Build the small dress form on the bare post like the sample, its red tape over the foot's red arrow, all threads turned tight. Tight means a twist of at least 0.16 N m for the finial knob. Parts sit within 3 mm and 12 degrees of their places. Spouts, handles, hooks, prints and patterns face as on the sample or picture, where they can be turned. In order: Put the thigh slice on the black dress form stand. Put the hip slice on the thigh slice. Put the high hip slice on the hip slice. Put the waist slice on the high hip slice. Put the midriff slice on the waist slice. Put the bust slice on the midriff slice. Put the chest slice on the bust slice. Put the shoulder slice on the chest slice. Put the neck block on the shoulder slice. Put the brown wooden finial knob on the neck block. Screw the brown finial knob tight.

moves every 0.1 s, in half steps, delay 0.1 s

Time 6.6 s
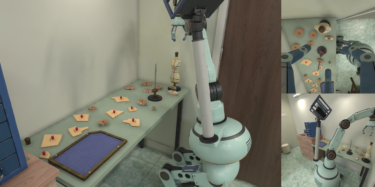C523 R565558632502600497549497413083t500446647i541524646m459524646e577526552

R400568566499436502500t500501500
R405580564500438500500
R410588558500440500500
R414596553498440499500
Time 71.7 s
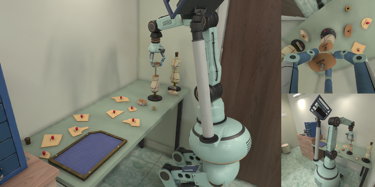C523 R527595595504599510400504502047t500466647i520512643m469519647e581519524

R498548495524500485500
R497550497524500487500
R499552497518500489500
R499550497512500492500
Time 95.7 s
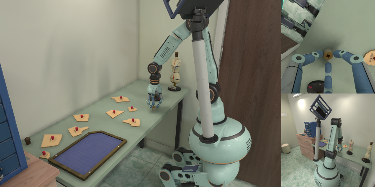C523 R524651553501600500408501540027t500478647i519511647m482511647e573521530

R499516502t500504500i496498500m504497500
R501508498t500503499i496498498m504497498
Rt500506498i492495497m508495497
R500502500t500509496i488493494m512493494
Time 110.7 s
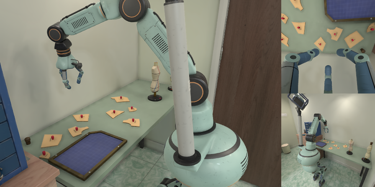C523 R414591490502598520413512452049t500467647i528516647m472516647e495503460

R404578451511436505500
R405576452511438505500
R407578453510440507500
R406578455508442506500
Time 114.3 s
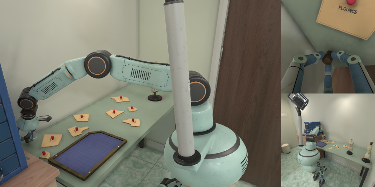C523 R363649464468593521498521402020t500481646i514508646m483510647e461553449

R553422562500504500500
R570436578501504498500t500509497i493496497m510491495
R578444589501506498500t500509496i492495496m511491494
R581450592500506500500t500510496i491495496m511490494
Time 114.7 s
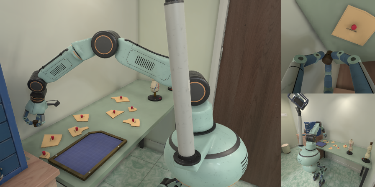C523 R374633477468592522496521402020t500481647i514508646m483510647e469533456

R583454593500506500500
R585456592501508498500t500508497i493496497m509491495
R586458590501508498500t500509496i492495496m510491494
R586460590501508498500t500510496m511491494
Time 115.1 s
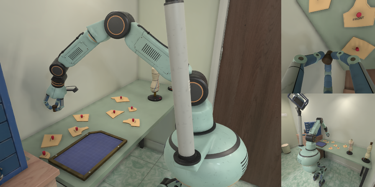C523 R392623496469592523491521403020t500481647i514508646m483509647e482517464

R588458591501508498500t500509496i494496497m510492495
R587458588501508498500i493495496m511491494
R588460587501508498500t499510496i492495496
R591462586501508498500
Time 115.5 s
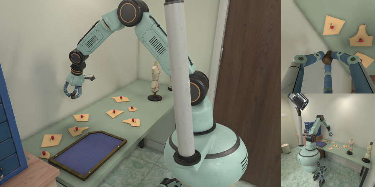C523 R411614516471592525486522403020t500481647i514508646m483509647e495507470

R593460585501510498500t499509496i494497497m509492495
R594460583501510498500i493496496m510491494
R595460581501508498500i494496497
R595462581501508498500t499508497i496497498m509492495
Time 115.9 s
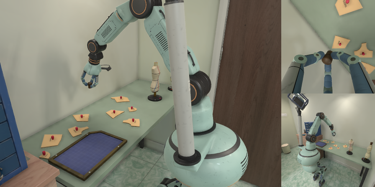C523 R432605534473592527479522405020t500481647i514508646m483509647e507500473

R598462578501510498500t499509496i495496497
R599460576503510499500t499507497i497498499m508492496
R602460575503508499500t499508496i496497498m509492495
R603460574501508498500t499509496i494497498m510491495
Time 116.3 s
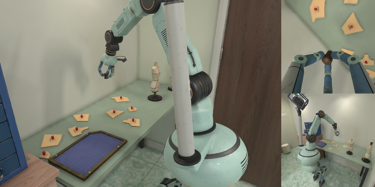C523 R456596553475592530473523407021t500481647i515508646m483509647e519495475

R604462572501510498500t499509496i496497498m509492495
R604462570501510498500t499508497m508492495
R605462568501508498500m509492495
R605462568500508500500
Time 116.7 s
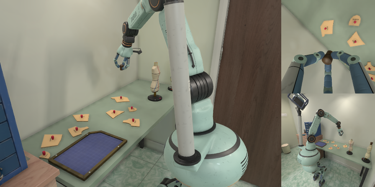C523 R478587568477592531467523408020t500481647i515508647m483509647e526493477

R607464569502508501500t499510496i494497498m510491495
R608466567503508499500t499511495i493496497m511490494
R609466565501506498500t499509496i494497497m510491494
R610468563501506498500t499507497i496498498m508492496
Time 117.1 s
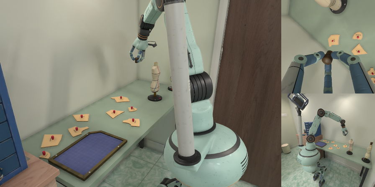C523 R499580581478592533462523410020t500481647i514508647m483509647e531494481

R604476561501506498500t499508497i496497498
R596484555501506498500t499509496i495496497m510491494
R575508543t499509496i496497498m509491495
R550528530
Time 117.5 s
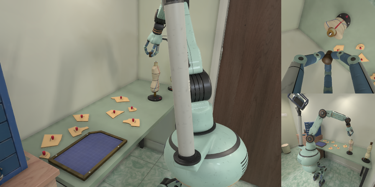C523 R522575594480592533459523412020t500481647i515508647m483509647e537497489

R524532515502502501500t499507497m508492495
R506526505
R501516498
Rt499509496
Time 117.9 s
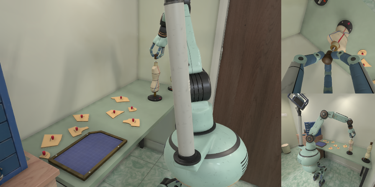C523 R528581598480592534458523412020t500481647i515508646m483509646e539499494

hold
hold
R500502500498502499500
R500508500496504498500
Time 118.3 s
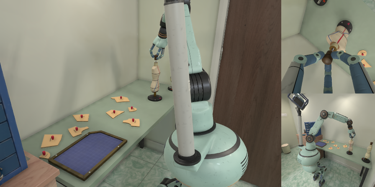C523 R528581598480592534458523413020t500481647i515508646m483509646e539499494

R500510500
R501508498
R501506498
R500506500
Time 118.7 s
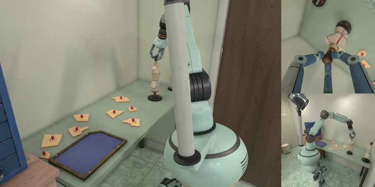C523 R529583598482593533456522413020t500481647i515508646m483509646e539500494

R500508500
R500508500
R500508500
R500508500
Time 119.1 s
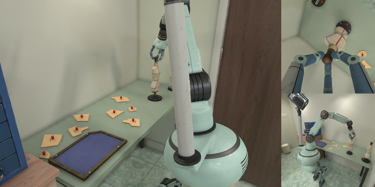C523 R529584598482593533456522413020t500481647i515508646m483509646e539500495

R500506500
R500506500
Rm509491495
R500500500t499510496i494497497m510490494
Rt499510496
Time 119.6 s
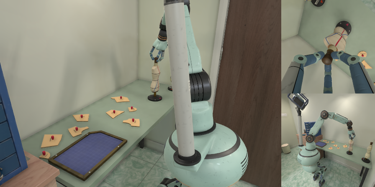C523 R529585598482592533456523413020t500481646i514508646m483509646e539500495

Rt499510496
Rt499510496m510491495
Rt499510496
hold
Rt500506498i496498499m507494497
R499500502t500501499i499499499m502498499
R499498502496500498500t500498500i501501500m499501500
R498498504488494492500t500496500i503502500m497502500
R497498505480486486500t500494500i506504500m494503500
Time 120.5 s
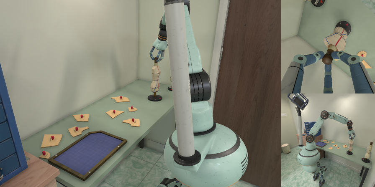C523 R529585598482593532456522413022t500480647i515509647m482510647e539501495

R497498505475482482500i507504500
R498498504472482480500i505503500m497502500
R498496504472482480500
R497496505475484482500i501500500
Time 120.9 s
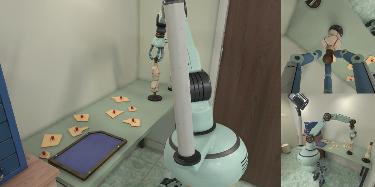C523 R529584599493599511471508405036t500474647i522513647m477513647e537511508

R499498502483488488500
R500500500490494493500
R498500499495498496500
hold
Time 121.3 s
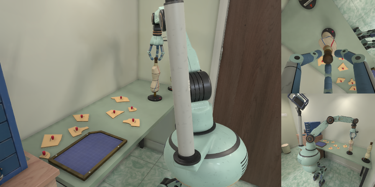C523 R529584599500600499478499402036t500474647i523513647m477513647e536518513

R500500500
hold
Rt500509500i493496500m507496500
R500500500500504500500t500503499i496498499m504498499
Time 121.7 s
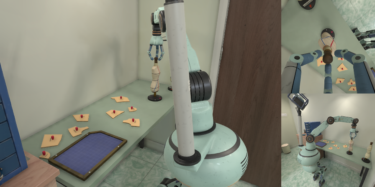C523 R529584599501600499478499402036t500474647i523513647m477513647e536518513

R500500500500518500500t500502500i499499500m501499500
R500500500500556500500t500505500i496498500m504497500
R500500500500592500500t500504500m504498500
R500500500500606500500t500505500
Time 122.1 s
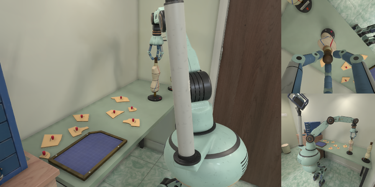C523 R529584599501600499459499409027t500479647i519511647m481511647e536518513

R500500500500608500500t500503498i497498498m504498498
R500502500500608500500t500510496i489494494m511492494
R500504500500608500500t500516492i482490489m519488489
R500502500500610500500t500517492i480488488m521486487
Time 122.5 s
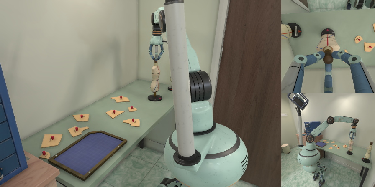C523 R529584599500600499406500465021t500482646i516509646m484510647e536518513

R500502500500608500500
R500504500500606500500t500516492
R500502500500608500500i480489488
R500502500500608500500
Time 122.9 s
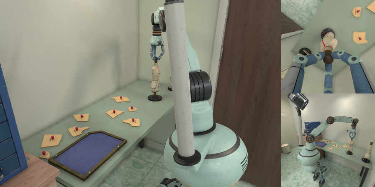C523 R528584599500600500410501544019t500483646i515508646m485510646e536517513

R502502501500608500500
R502504501500608500500
R502504501500608500500
R502502501500608500500
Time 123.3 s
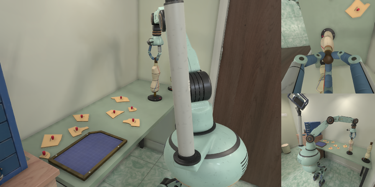C523 R528584599501600500470500596019t500483646i515508646m485510646e536517513

R502502501500610500500
R503502499500608500500i480490488m519486487
R503502499500608500500
R503504499500608500500
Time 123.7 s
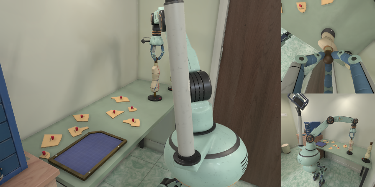C523 R528584599501600500558499582019t500483646i515508646m485510646e536517513

R503502499500608500500
R503502499500608500500
R503502499500608500500
R503502499500606500500m518485488
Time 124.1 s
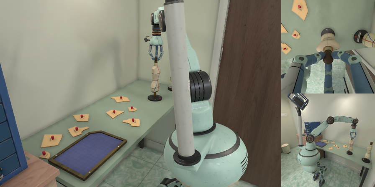C523 R528584599501600500599499515019t500483646i515508646m485510646e536518513

R503502499500610500500
R501502498500610500500
R501502498500608500500
R501502498498608499500
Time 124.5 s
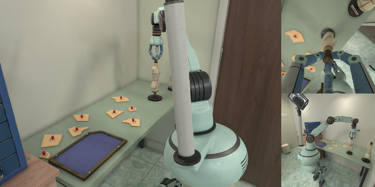C523 R528584599501600500584499446019t500483646i515508645m484509646e536518513

R501502498498596499500
R501502498500554500500t500517491i481491489
R501502498500516500500
hold
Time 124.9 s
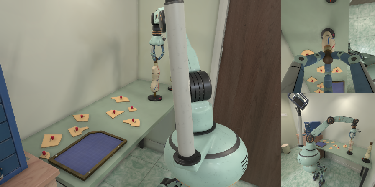C523 R529584599501600499536499407019t500483646i515508645m484509646e536518513

hold
R500500500500500500500
hold
hold
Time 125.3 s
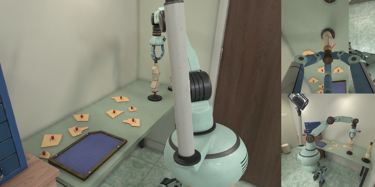C523 R529584599501600499535499406019t500483646i515508645m484509646e536518513

hold
R501502498500496500500t500513494i486493493m515489491
R499502497500486500500t500504498i495497498m505496498
R499502497498460499500t500499500i501501500m499501500
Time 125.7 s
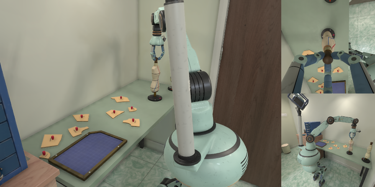C523 R529584599501600499537499407019t500482646i514509645m484508646e536518513

R498502499498432499500t500497500i503502500m497502500
R500502500500406500500t500497500i503502500
R500502500500390500500
R500500500500386500500m499501500
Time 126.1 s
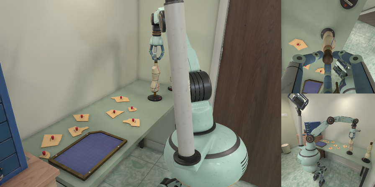C523 R529585599501600499581498441026t500478647i518510646m481510646e536518513

R500500500500384500500
R500500500500384500500t500499500i501501500m499501500
R500500500500384500500i502501500
R500500500500384500500
